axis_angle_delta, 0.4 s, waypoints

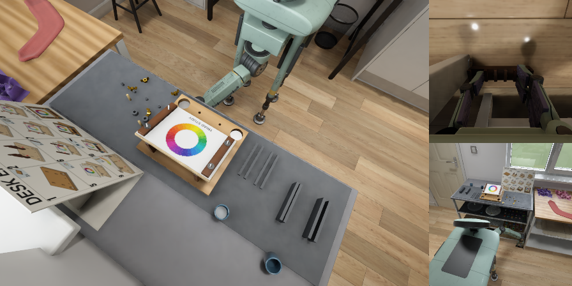R 634 -410 39, 1 0 -100, -3 100 0, 59. Base. Camera 990 241 1375, -34 -18 -92, -57 82 5

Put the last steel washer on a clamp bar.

position: -0.5 -0.1 0.0; gripper: 5.0
base: 0.0 0.0 0.0
